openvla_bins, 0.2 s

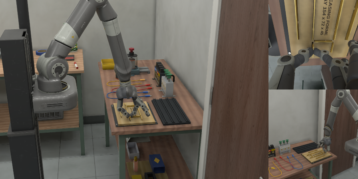R -26 136 1980, 12 91 40, 98 -17 10, 0, tips 0 -11 175, 30 101 174, 0 8 177, -30 98 175. Base. Camera 911, 1 -93 -38

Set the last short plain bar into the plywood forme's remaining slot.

128 131 129 128 128 128 0 128 128 128 128 128 128 128 128 128 128 128 128 128 128 128
